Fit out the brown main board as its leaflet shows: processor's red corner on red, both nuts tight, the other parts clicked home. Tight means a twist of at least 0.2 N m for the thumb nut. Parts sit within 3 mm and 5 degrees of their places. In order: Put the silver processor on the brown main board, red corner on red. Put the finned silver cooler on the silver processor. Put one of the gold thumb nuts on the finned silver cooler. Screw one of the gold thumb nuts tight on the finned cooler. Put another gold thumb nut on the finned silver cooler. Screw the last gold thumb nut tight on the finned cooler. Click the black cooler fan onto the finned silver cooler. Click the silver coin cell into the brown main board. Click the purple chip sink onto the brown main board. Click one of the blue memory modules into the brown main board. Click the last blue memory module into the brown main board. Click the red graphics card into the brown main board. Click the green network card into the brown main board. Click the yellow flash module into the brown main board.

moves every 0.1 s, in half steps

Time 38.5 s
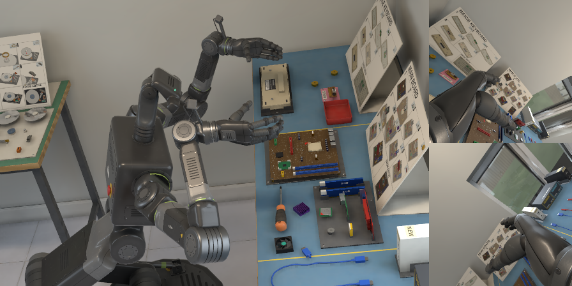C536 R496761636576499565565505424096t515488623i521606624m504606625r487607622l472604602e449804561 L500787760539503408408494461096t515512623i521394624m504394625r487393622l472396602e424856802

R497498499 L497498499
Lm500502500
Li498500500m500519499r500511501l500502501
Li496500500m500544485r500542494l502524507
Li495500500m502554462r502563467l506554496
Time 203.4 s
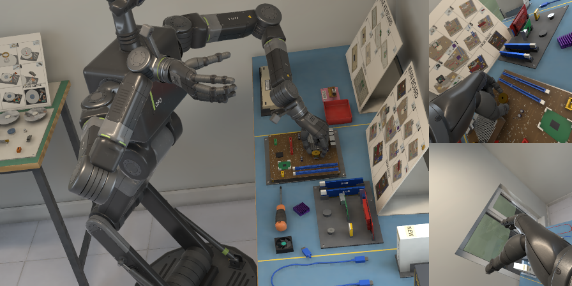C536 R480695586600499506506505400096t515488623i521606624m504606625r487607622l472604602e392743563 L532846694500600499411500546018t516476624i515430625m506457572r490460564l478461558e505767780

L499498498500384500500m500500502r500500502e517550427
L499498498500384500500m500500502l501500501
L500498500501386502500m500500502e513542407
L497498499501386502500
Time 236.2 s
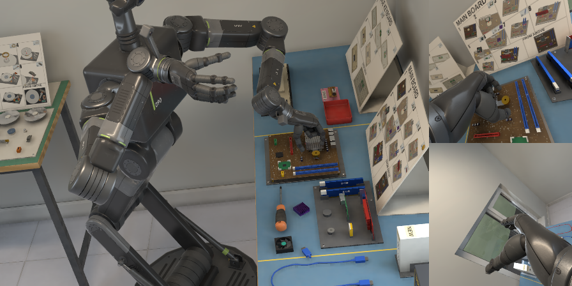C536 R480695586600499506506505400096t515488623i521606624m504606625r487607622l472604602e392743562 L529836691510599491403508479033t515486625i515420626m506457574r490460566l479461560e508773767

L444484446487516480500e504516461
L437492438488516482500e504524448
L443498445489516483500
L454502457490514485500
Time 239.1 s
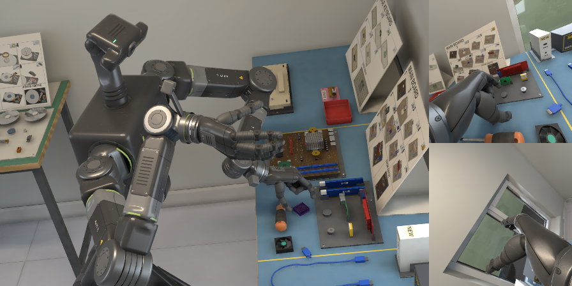C536 R499695530597499526526505404096t515488623i521606624m504606625r487607622l472604602e418742491 L513834623533592480407528475042t515492625i515415626m506457574r490460566l479461560e492781702

hold
hold
hold
hold
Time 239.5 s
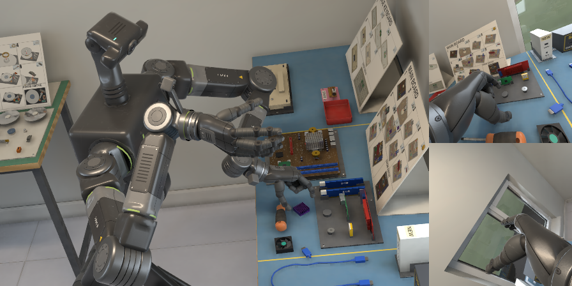C536 R499694532597499526526505404096t515488623i521606624m504606625r487607622l472604602e417743491 L513834624533592480407528475042t515492625i515415626m506457574r490460566l479461560e493781702

hold
hold
hold
hold
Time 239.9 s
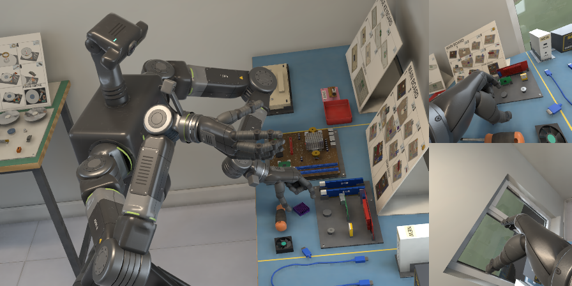C536 R499695531597499526526505404096t515488623i521606624m504606625r487607622l472604602e417743491 L513834623533592480407528475042t515492625i515415626m506457574r490460566l479461560e493781701

hold
hold
hold
L495498496500502504500
L492496489501506506500
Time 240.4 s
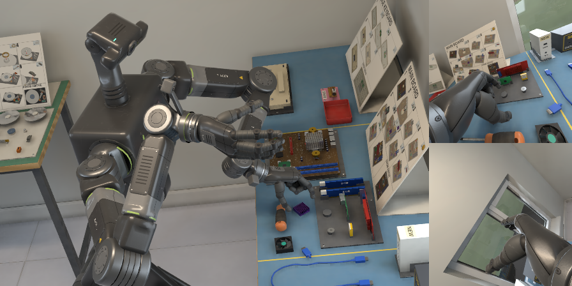C536 R499695531597499526526505403096t515488623i521606624m504606625r487607622l472604602e417743491 L513834623533592480407528475042t515492625i515415626m506457574r490460566l479461560e493781701

L480494475501510511500
L468492458500514513500
L454496441502518517500e512502455
L450500434503518519500e513504443
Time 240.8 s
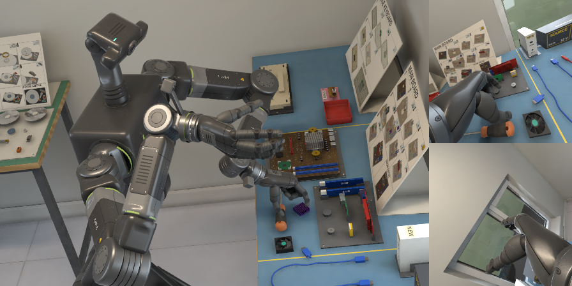C536 R499695531597499526526505403096t515488623i521606624m504606625r487607622l472604602e417743491 L506833615521595478403518485042t515492625i515415626m506457574r490460566l479461560e494781696

L456508440502518521500e507506451
L465516453502516521500e503506467
L478524471502512520500e499506482
L487526484500508516500
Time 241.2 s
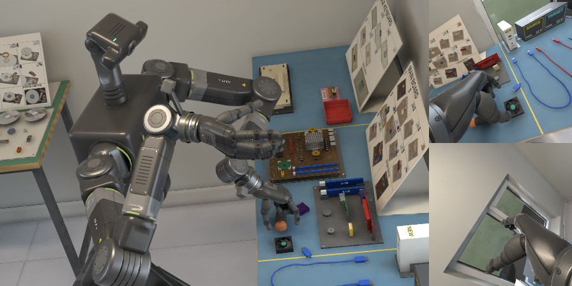C536 R499695531597499526526505403096t515488623i521606624m504606625r487607622l472604602e417743491 L498837604505598479400504496042t515492625i515415626m506457574r490460566l479461560e495782688

L494526494
L497520499499502503500
L498514501
hold
